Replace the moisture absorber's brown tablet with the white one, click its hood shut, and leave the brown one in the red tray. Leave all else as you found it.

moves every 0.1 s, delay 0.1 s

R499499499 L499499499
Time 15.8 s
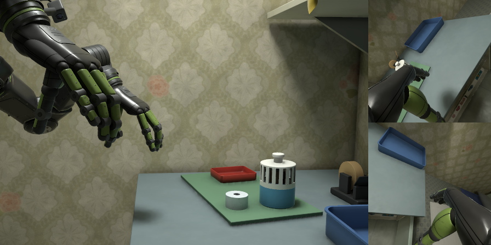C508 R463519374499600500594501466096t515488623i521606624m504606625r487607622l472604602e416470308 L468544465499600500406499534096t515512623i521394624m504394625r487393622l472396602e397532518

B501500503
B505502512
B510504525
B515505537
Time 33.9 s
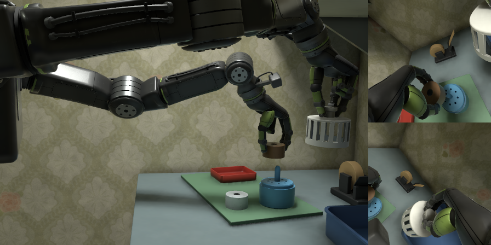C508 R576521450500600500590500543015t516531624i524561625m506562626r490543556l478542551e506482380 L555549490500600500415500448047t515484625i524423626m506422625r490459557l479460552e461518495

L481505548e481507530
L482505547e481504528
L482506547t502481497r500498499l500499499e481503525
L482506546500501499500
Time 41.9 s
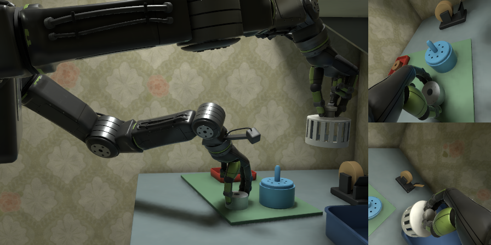C508 R576520451500600500590500543015t516531624i524560624m506562625r490543556l478542551e506483380 L532578477500600500440500420060t515490625i523415626m506415625r490460566l479461559e449543492

Lt500496500i501504500m500505500
hold
Li500504500m500505500
Lt500496500i500505500m500499500
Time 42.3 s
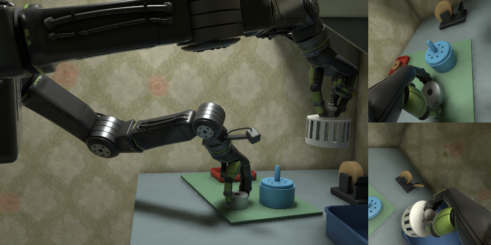C508 R576520451500600500590500543015t516531624i524560624m506562625r490543556l478542551e506483380 L532578477500600500440500420056t515488625i524418626m506417626r490460566l479461559e449543492

Li500505500
Lt500496500i500505500
Lt500500499i500501500m500501500
Lt501493499i499503499m500505499r500500499l500500499
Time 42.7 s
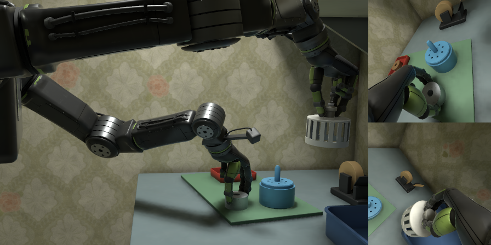C508 R576520451500600500590500543015t516531624i524560624m506562625r490543556l478542551e506483380 L532578477500600500440500420051t515486625i524422626m506417625r490460566l479461559e449543492

Lt501487498i499507499m500508499r500500497l501500497
Lt501483497i499509498m500509498
L499497500t501484498m500507499r500500497l501499497
L499489500t501483497i499510498m500508498r500500497l501499497
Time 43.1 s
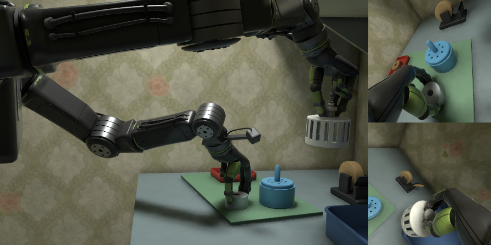C508 R576520451500600500590500543015t516531624i524560624m506562625r490543556l478542551e506483380 L532578477500600500440500420047t515484624i524423625m506420625r490460563l479461557e449543492

L499480500i499510499
L499470500r500500497l500500498e508486504
L499461500m500508499l500500498
L502454501r500499497l500500498
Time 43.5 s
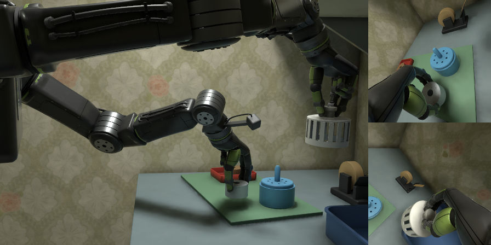C508 R576520451500600500590500543015t516531624i524560624m506562625r490543556l478542551e506482380 L532569477500600501440501420047t515484624i524423625m506421625r490460560l479460554e450540493

L506454501500501501500
L513464503500507500500
L518478504500513500500r499499499l500499499
L521489506500516500500
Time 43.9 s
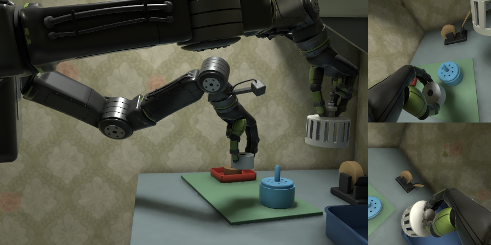C508 R576520450500600500590500543015t516531624i524560624m506562625r490543556l478542551e506482380 L536552478500600500434500425047t515484624i524423625m506421625r490459557l479460552e456531494

L524494507500518500500
L526498507500518499500r500499499l500499499
L527500506499517499500
L525500506499516499500
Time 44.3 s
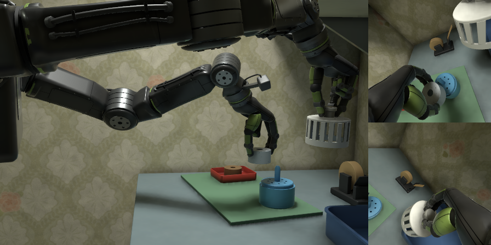C508 R576521451500600500590500543015t516531624i524560624m506562625r490543556l478542551e506482380 L548551481499600500417499444047t515484624i524423625m506421625r490458556l478459551e458526495

L521499506500514499500
L516500504500511499500
L511500502500508499500
L505499501500504499500
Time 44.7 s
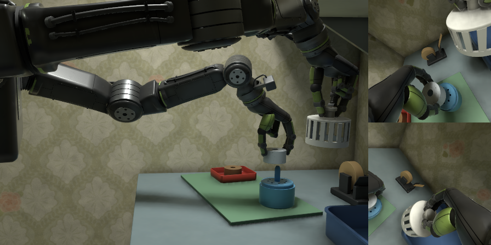C508 R576521451500600500590500543015t516531624i524560624m506562625r490543556l478542551e506482380 L557551483499600500408499461047t515484624i524423625m506421625r490458556l478459551e461520493

L501498501
L499499500500500499500
L498499500
hold
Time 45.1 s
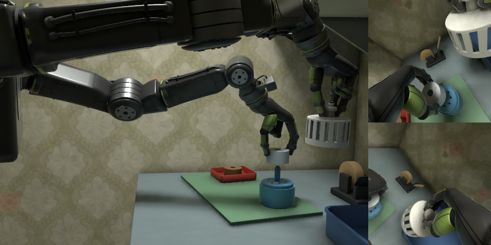C508 R576520451500600500590500543015t516531624i524560624m506562625r490543556l478542551e506482380 L558551483500600500407500464047t515484624i524423625m506421625r490458556l478458551e462519492

hold
L499502501
L500506501
L500508500
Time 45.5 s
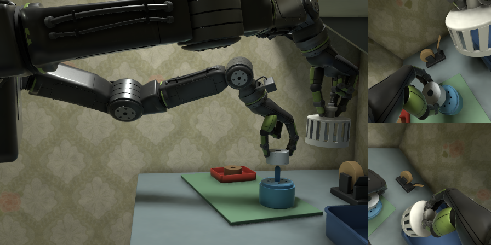C508 R576520450500600500590500543015t516531624i524560624m506562625r490543556l478542551e506482380 L558552484500600500407500463047t515484624i524423625m506421625r490458556l478459551e462519492

L499508500
L498510500
L498513500
L499516500
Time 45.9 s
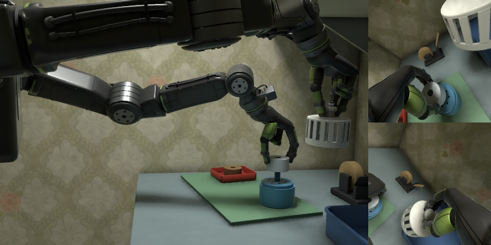C508 R576520451500600500590500543015t516531624i524560624m506562625r490543556l478542551e506482380 L558557484500600500407500463047t515484624i524423625m506421625r490458556l478458551e461521492

L499516500
L499512500
L498508500
L498503499
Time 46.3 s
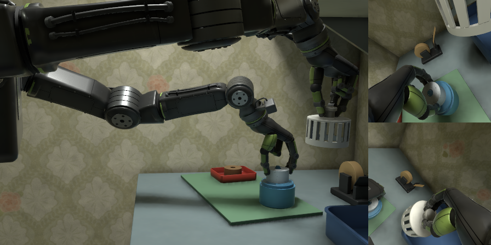C508 R576521451500600500590500543015t516531624i524560624m506562625r490543556l478542551e506482380 L558564484500600500407500464047t515484624i524423625m506421625r490458556l478458551e460524491

hold
L498503500
hold
Lt500487498i500507499m500506498
Lt500496500i500502500m500502500
Lt500501500i500499500m500499500
Lt500503500i500497500m500497500
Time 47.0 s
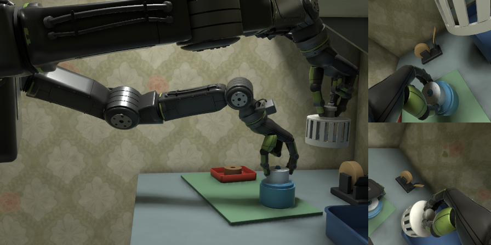C508 R576520450500600500590500543015t516531624i524560624m506562625r490543556l478542551e506482380 L558564484501600500407501464048t515485624i524423625m506421625r490458556l478459551e460524491

Lt500505500i500495500m500495500
Lt500517500i500483500m500483500r500500503l500500503
Lt500514500i500485500m500487500r500501504l500501503
Li500490500m500492500r500502507l501502506
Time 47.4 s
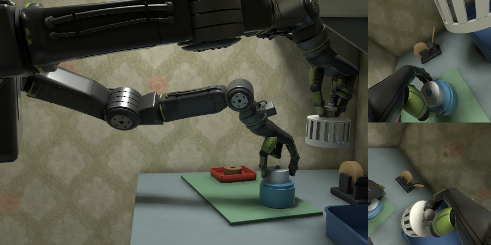C508 R576521451500600500590500543015t516531624i524560624m506562625r490543556l478542551e506482380 L558565484500600500407500464070t515496625i524411626m506409626r490458558l478459552e460525491

Rt500520493i497491497 Lr500501504l500501504
Lr500500504l500500503
L499497500r500500502l500500502
L499490500r500500502
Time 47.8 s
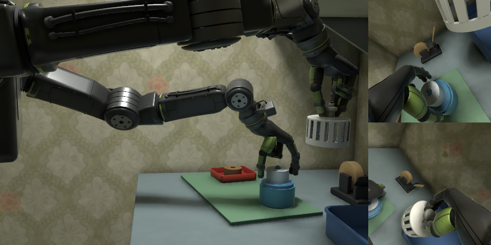C508 R576520450500600500590500543015t516531624i523561625m506562625r490543556l478542551e506482380 L558565484500600500407500463081t515501624i524405626m506405625r490459563l478460557e460525491

R497499501 L498481500r500500502e504489504
R494502506500499500500 L496472501r500500502l501500501
R491505513500498500500 L491468505r500501501
R488509521500497500500 L480473514
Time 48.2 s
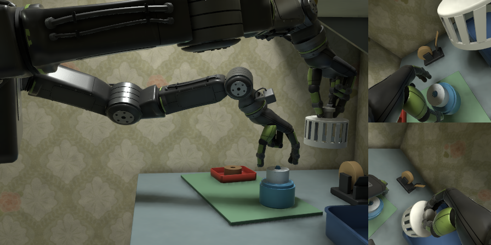C508 R575521452500600500590500544015t516531624i523561625m506562625r490543556l478542551e506483381 L558556484500600500407500463081t515501624i524405626m506406625r490459566l479460559e461522493

R485512526500497499500 L468483522l500501501
R482515532500497499500 L461491527
R479516536501496500500 L458495529
R479517536501496500500 L458497529
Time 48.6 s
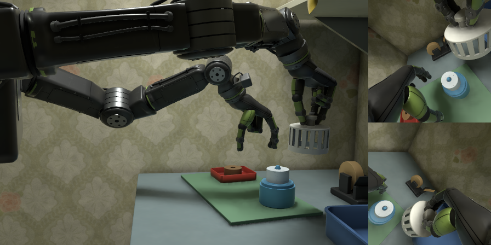C508 R568528465500600500587500549015t516531624i523561625m506562625r490543556l478542551e504485387 L544549494501600500407501464081t515501624i524405626m506406625r490460566l479461560e453525505

R480516534500496500500 L459498528500500501500
R483514530500496500500 L462498525
R485512525500497500500 L466498522
R488509519501498499500 L472498518
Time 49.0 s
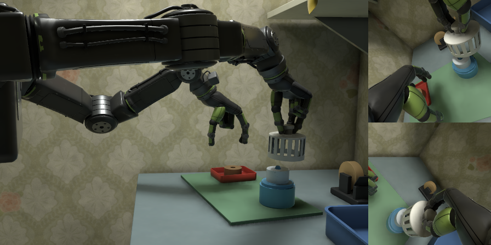C508 R561535480500600500584500554015t516531624i523561625m506562625r490543556l478542551e500489400 L527549506500600500407500463081t515501624i524405626m506406625r490460566l479461560e440531518

R491506513501498499500 L479498513e482499515
R495503505 L488499506e490498509
hold
hold
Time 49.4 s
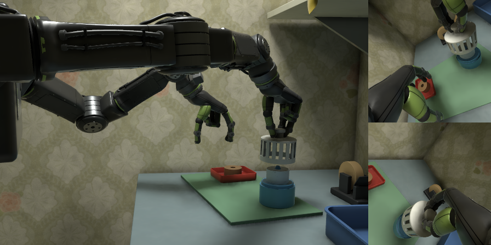C508 R558538485500600500583500555015t516531624i523561625m506562625r490543556l478542551e497491405 L520548511500600500407500464081t515501624i524405626m506406625r490460566l479461560e432532525

hold
R499498499
hold
hold
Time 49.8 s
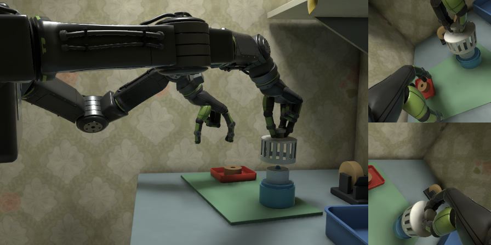C508 R558538485500600500583499555015t516531624i523561625m506562625r490543556l478542551e497491405 L520549511499600500407499464081t515501624i524405626m506406625r490460566l479461560e432532525

hold
hold
R497506496498500499500
R496513495497500497500t499520493i499491497
R496519496498500497500
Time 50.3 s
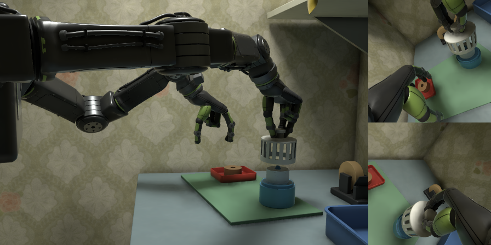C508 R558539485501600499583500555015t516531624i523561625m506562625r490543556l478542551e497492405 L520548511499600500407499463081t515501624i524405626m506406625r490460566l479461560e432532525

R498521498
R498520498499499500500
R498515498
R498511498500500500500
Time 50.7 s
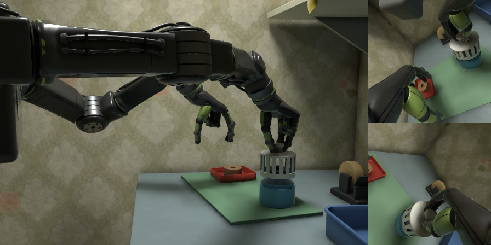C508 R557548484504600497583499556015t515531624i524561625m506562625r490543556l478542551e498496405 L520549511499600500407499463081t515501624i524405626m506406625r490460566l479461560e432532525

R499507499 L499498498
R499505499
R498506498
R498507498
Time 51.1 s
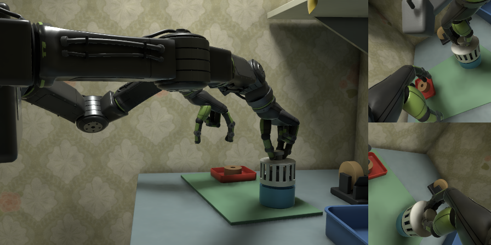C508 R558552485504600496583499556015t515531624i524561625m506562625r490543556l478542551e497498405 L520548511499600500407499463081t515501624i524405626m506406625r490460566l479461560e432532525

R499506498
R499509498
R499512498
hold
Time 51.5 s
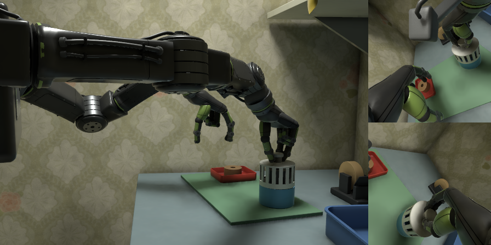C508 R557553485504600497583498556015t514531624i524560625m506562625r490543556l478542551e497499406 L520548511500600500407499463081t515501624i524405626m506406625r490460566l479461560e432532525

Rt503521493m499488495
R499507498
R499503498
R499500498
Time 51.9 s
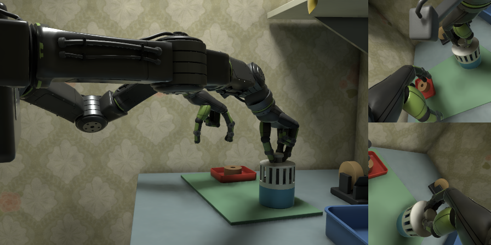C508 R557553485504600497583499556015t514531623i523561625m505562625r490543556l478542551e497499406 L520548511499600500407499463081t515501624i524405626m506406625r490460566l479461560e432532524

R498496498
R498494498
R499492498
hold
